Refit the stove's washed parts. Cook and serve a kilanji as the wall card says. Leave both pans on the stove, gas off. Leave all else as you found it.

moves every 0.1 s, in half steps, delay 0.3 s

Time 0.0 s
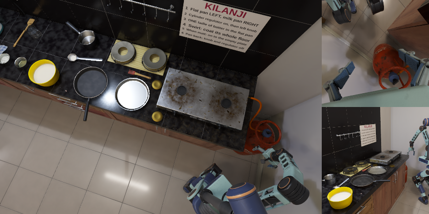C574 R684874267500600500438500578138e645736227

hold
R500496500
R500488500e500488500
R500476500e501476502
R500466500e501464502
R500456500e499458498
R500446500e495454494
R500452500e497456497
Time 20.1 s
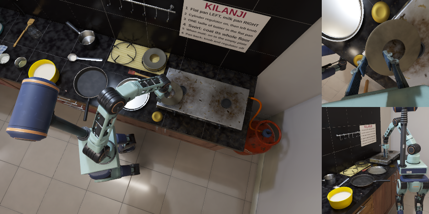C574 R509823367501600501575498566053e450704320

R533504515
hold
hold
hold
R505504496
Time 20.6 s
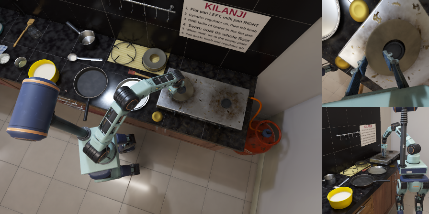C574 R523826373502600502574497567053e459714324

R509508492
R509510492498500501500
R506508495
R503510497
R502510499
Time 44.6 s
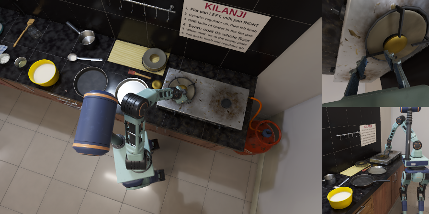C574 R545824367545586523454500589060e472696311

hold
R500500500
R502500499
R502500496
R502502496
R503504497
R502506499
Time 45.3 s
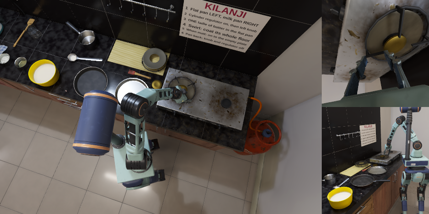C574 R544824367545586523454500589060e472696311

hold
R501506502
hold
R501506504
hold
R499506506
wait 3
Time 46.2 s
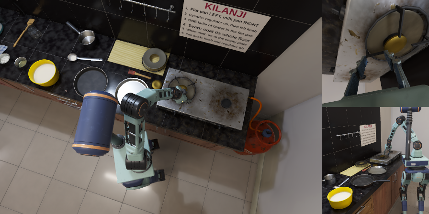C574 R545824367545586523454500589060e472697311

R501504502
R502502499
R503500497
R503500495
R503500495
R502500499501500502516
hold
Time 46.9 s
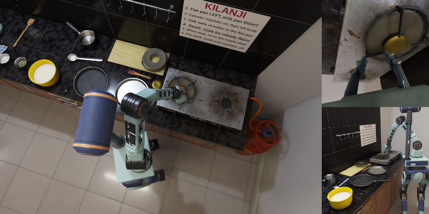C574 R545824367545586523454500589060e472696311

R501500502500500500500
hold
R499500498
R491496492497498505500
R480490482493496514500
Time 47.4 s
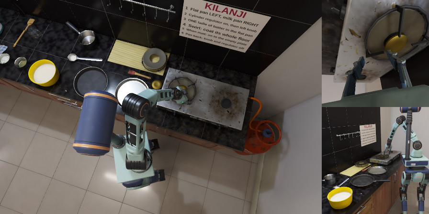C574 R545824366545586523454500589076e473696310

R472492472488494523500
R462498466484492528500
R467508473488494523500
R477518485491496515500
R489524496496498508500
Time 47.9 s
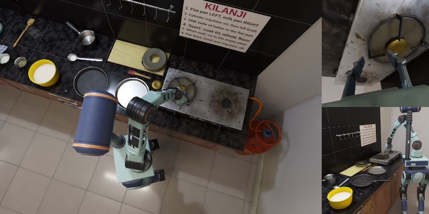C574 R540823362533592518451500587076e484692301

R498522501
R502512506
R502502509
R501500507
R502502506
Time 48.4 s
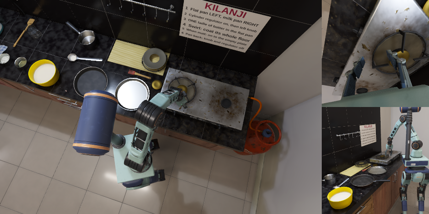C574 R536828359524596514449500586076e488693302

R502500506
R502500506
R501500504
R501500504
hold
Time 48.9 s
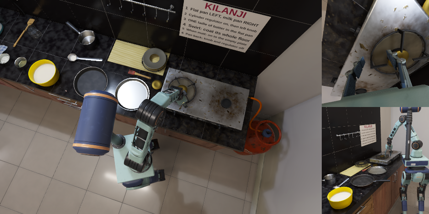C574 R537828361524596514449500586076e489694303

hold
hold
hold
R501500502
R500500503
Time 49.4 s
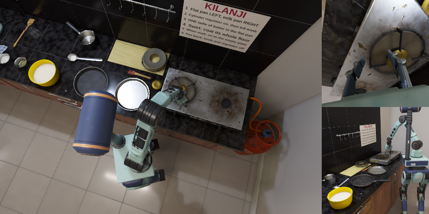C574 R537828362524596514449500586076e489694303

hold
R500500503
R500500503
R500500503
R500500503
R500500503
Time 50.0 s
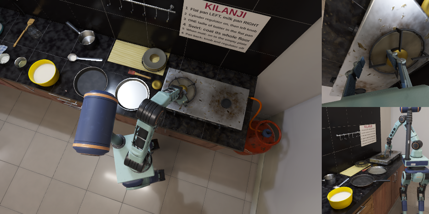C574 R537828362524596514449500586076e489694303

hold
hold
hold
R500500497
R501500494
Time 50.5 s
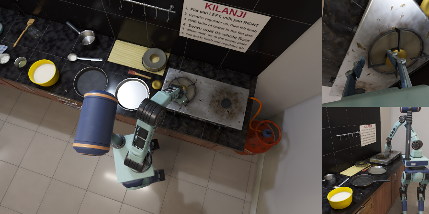C574 R537828363524596514449500586076e489694303

R502498490
R503498487
R503498487
R502500490
R502506490
R502510493
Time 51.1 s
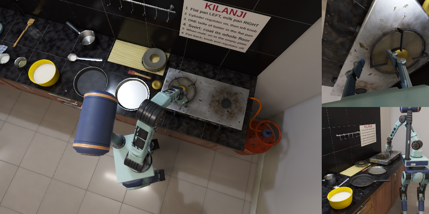C574 R538828360524596515449500586076e489694302

R502508499
R501502504
R501500507
R499500506
R501500504
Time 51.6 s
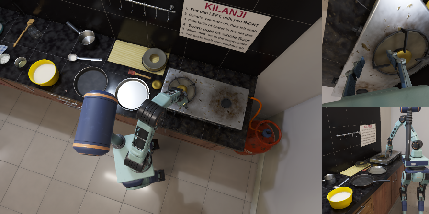C574 R538829359524596514449500586076e489694302

R501500504
R501500504
hold
R500500503
R500500503
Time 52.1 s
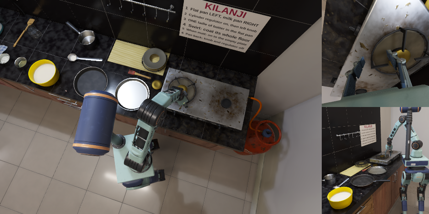C574 R538829361524596514449500586076e489694303

R499500506
hold
hold
R500500500
hold
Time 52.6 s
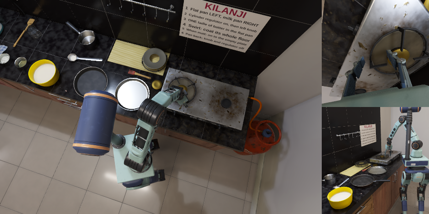C574 R538829362524596514449500586076e489695304

hold
R500482497
R497458497500500500504
R486434511500504503500
R474428534499510506500
R452446571502516509500
R434474596503522510500
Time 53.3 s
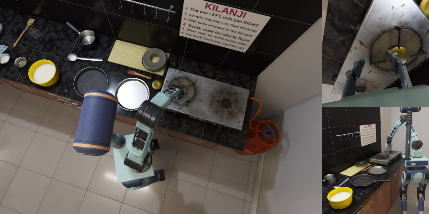C574 R537821362523596514450499587080e487692299

R424490609503526513500
R425494608501526514500
R427496606504528515500
R425500611506530516500
R425508608506528516500
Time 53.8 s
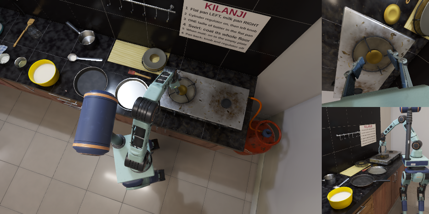C574 R520813387516598512469494595080e483696309

R427518606504526515500
R428534605505524512500
R433548601505522509500
R438562595505518509500
R442568587505514509500
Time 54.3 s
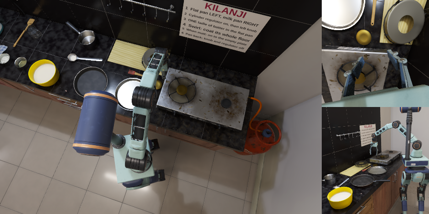C574 R500816416506599511496489599080e479713328

R455560568505510506500
R470542548504506502500
R486520527504502502500
hold
R501500502
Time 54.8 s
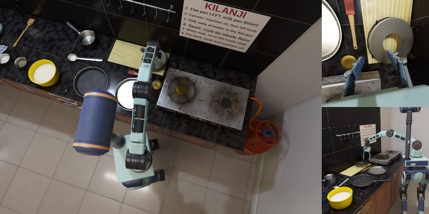C574 R486832436502599513510487599080e475738343

hold
R500502500500500500500
hold
R500510503
R495526507
R492538509500498500500
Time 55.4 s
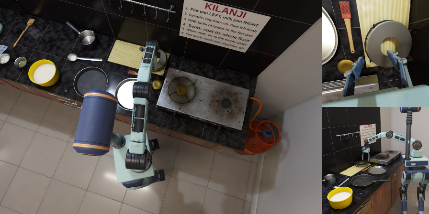C574 R486833438501599514510486599080e475739344

R492538506
R497534503
R500532500
R501522502
R500510500
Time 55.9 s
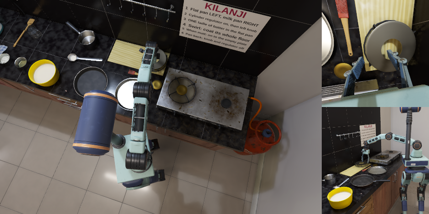C574 R484841439501599514509486599080e474745346

R500502500
R500500500
R500500500500500500468
hold
hold
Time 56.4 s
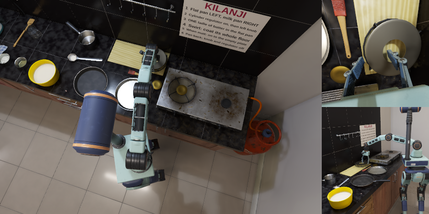C574 R484845439501599514509486599080e474747346

hold
hold
hold
hold
hold
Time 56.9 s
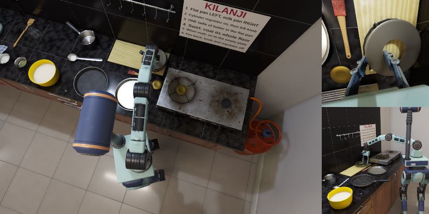C574 R484844439501599514509486599054e474747346

R500500500500500500490
hold
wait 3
R502472499
R505440493500502500500
R516410479500506500500
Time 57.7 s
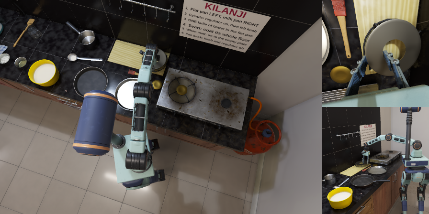C574 R484844439501599514509486599054e474747346

R531402462498512501500
R547408444498518501500
R558424426496522501500
R568452413496526501500
R573476406494528502500
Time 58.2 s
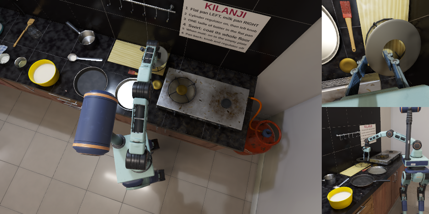C574 R489825433502599514516486598054e476728338

R578490405494530502500
R579490404496530501500
R576492404496530501500
R576492404496530501500
R576494404494530502500
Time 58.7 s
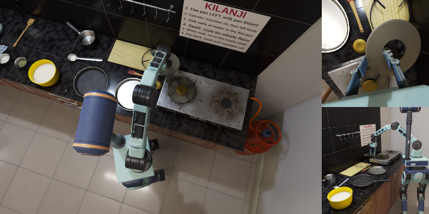C574 R508816409503599510540490591054e481709324

R576492404494530502500
R578492405496530501500
R578492405496530501500
R576492407497530503500
R571492413497528503500
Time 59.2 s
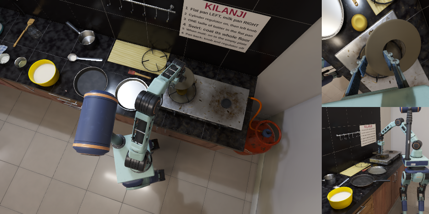C574 R529814382503600506565493576054e487699312

R558494429497522500500
R539496450497514500500
R520498474497508500500
hold
R500500500
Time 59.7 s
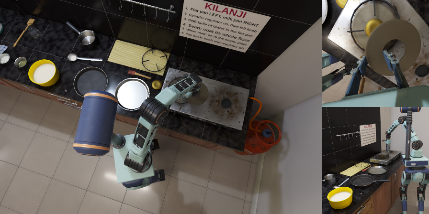C574 R547812360503600503581496558054e492696304

hold
R506500501
R529506497
R557514494
R589524492
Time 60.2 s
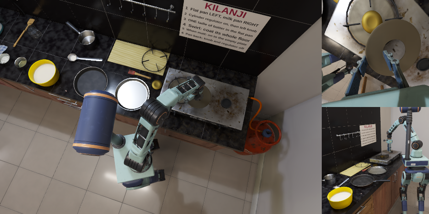C574 R549812357503600502583497556054e492696304

R610528490502500499500
R619530488
R620530489
R619530488
R612528488
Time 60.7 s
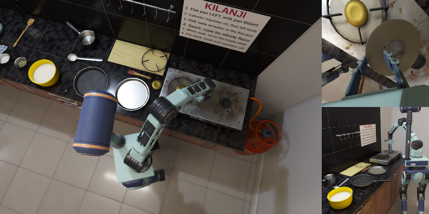C574 R570817355502600501583498556054e508707309

R590522490
R567516494
R534508498
hold
hold
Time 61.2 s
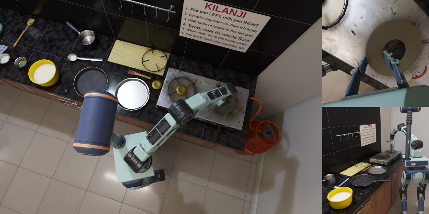C574 R598825352502600501583498556054e526724311

hold
hold
hold
R505504496
R506508492
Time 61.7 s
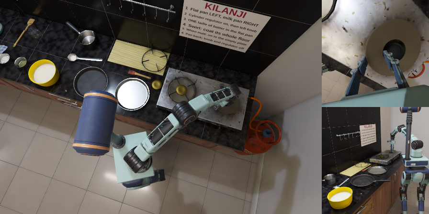C574 R601826352503600502582497556054e526725311

R507510489
R505510491
R503510495
R502510499
R502510499
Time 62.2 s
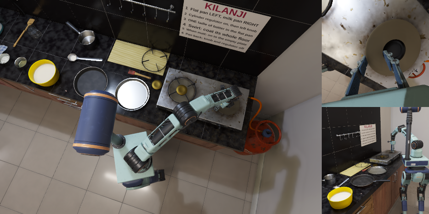C574 R602828350503600502582497556054e528725310

R500508500
R500504500
hold
hold
R500500500
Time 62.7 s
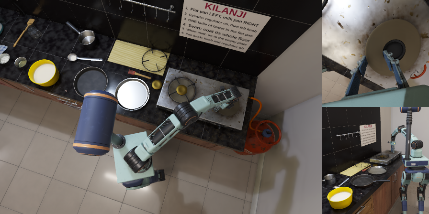C574 R603830349503600502582497556054e528726310

R500502500
hold
R500500500498500501510
R500500500498500501508
hold
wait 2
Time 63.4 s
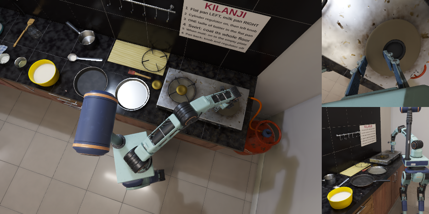C574 R603830349503600502582497556064e528727310

hold
R500480500
R494458502500498500540
R472444513499492498500
R442446527499484498500
R410462545497474497500
